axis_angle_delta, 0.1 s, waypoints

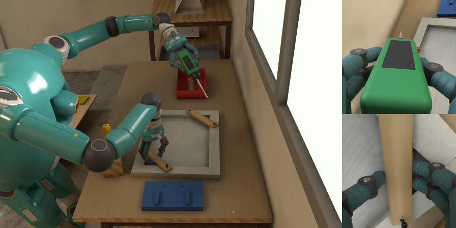R 471 -57 39, -1 2 -100, -77 -64 0, 30, tips 0 -24 146, 12 23 147, -12 23 147. L 605 189 295, 47 -67 -57, -88 -30 -38, 35, tips 0 27 144, 12 -26 146, -12 -26 146. Base. Camera 623 -1105 870, -7 85 -52, 100 5 -5

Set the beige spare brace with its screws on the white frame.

right position: 0.0 0.0 0.0; gripper: 1.5; thumb: 0.0 0.1 0.0; index: 0.0 -0.4 0.0; middle: 0.0 -0.3 0.0
left position: -0.1 0.0 0.1; rotation: -0.16 -0.75 0.64 0.2; gripper: 2.1; thumb: 0.0 -3.3 -1.4; index: 0.0 2.8 -1.1; middle: 0.0 2.8 -1.1
base: 0.0 -0.1 0.0
